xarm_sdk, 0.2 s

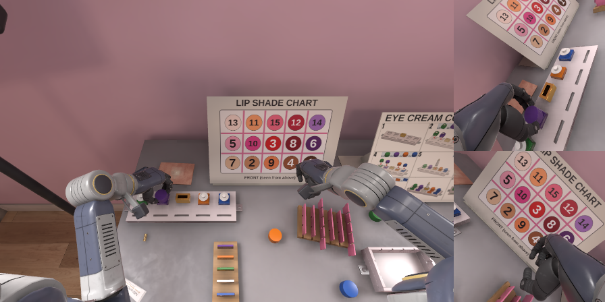R 403 -228 97, 0 1 -100, 98 20 0, 9, tips 17 30 106, 18 64 108, 7 43 74, -10 40 66, -21 39 60. L 394 207 59, 0 0 -100, -83 56 0, 30, tips 15 -24 125, 24 -69 125, 6 -69 124, -10 -43 56, -22 -42 51. Base. Head 0 53. Camera 106 -1 662, 61 0 -80, 0 -100 0
right.set_servo_cartesian([402.9, -227.5, 97.0, -180.0, -0.4, 101.7])
right.set_gripper_position(78)
right.move_thumb(17.5, 30.0, 106.5)
right.move_index(17.7, 64.4, 108.1)
right.move_middle(6.5, 43.2, 73.7)
right.move_ring(-10.1, 39.9, 66.0)
right.move_little(-21.2, 39.1, 59.6)
left.set_servo_cartesian([393.6, 207.1, 59.3, 179.9, 0.1, -123.9])
left.set_gripper_position(268)
left.move_thumb(15.4, -24.2, 124.6)
left.move_index(23.5, -69.4, 124.9)
left.move_middle(6.1, -69.5, 124.3)
left.move_ring(-10.0, -42.7, 55.9)
left.move_little(-21.9, -41.9, 50.8)
base.move(0.0, 0.0, 0.0)
head.move(0.1, 52.7)

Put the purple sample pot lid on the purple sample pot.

right.set_servo_cartesian([403.2, -227.6, 96.8, -179.9, -0.4, 101.7])
right.move_thumb(17.4, 30.1, 106.4)
right.move_index(18.2, 63.7, 108.1)
right.move_middle(6.5, 43.3, 73.7)
right.move_ring(-10.1, 39.8, 65.5)
right.move_little(-21.0, 38.9, 59.6)
left.set_servo_cartesian([393.7, 207.3, 59.0, 179.8, 0.1, -145.3])
left.set_gripper_position(137)
left.move_thumb(16.1, -39.8, 121.1)
left.move_index(22.5, -61.5, 123.4)
left.move_middle(6.1, -62.6, 121.9)
left.move_ring(-10.1, -42.9, 55.6)
left.move_little(-21.5, -41.9, 50.8)
base.move(0.2, 0.0, 0.0)
